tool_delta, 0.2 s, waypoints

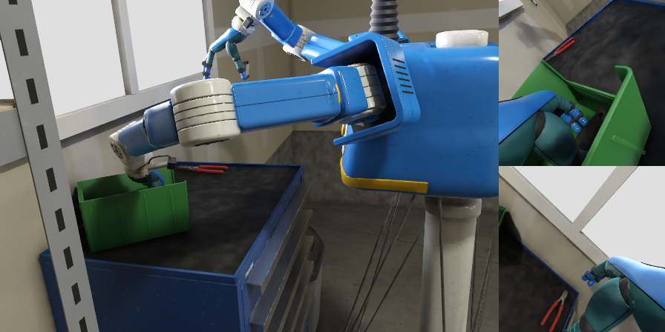R -80 142 1298, 0 100 0, -94 0 33, 96, tips 15 -12 123, 21 106 124, 4 106 125. L -255 432 994, 0 99 -14, 0 -14 -99, 42, tips 15 -18 124, 22 -76 126, 4 -75 126. Camera 461, -2 31 95, 100 7 0

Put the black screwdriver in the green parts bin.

R500500500500500500500 L500500500500500500499t500500500i499501500m500500500
